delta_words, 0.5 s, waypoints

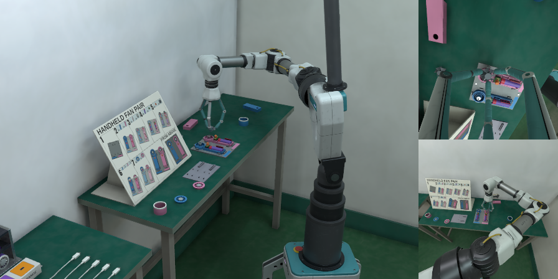R 8 1034 2228, 0 100 0, 75 0 -66, 31, tips 0 -22 199, 20 11 199, -18 10 199. Base. Camera 1097, 0 44 90, 100 0 0

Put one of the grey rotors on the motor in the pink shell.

R left 14 down 10 near 16 ccw 2 close 15t500514496i485489495m515488494 B500500500
